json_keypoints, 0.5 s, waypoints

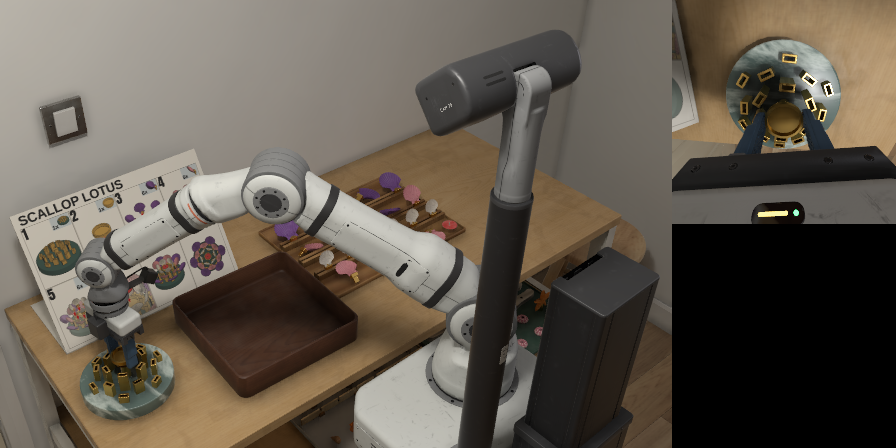R 543 445 87, -1 -1 -100, -99 -17 1, 45. Base. Camera -575 844 1205, 62 -52 -59, -64 -77 0
{"arm": {"points": [543.9, 447.0, 206.5, 575.1, 451.0, 86.2, 510.9, 439.8, 86.8]}, "base": [0.0, 0.0, 0.000]}

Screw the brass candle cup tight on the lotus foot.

{"arm": {"points": [543.1, 447.3, 207.3, 581.7, 452.4, 86.9, 502.7, 438.8, 87.7]}, "base": [-0.2, 0.0, 0.000]}
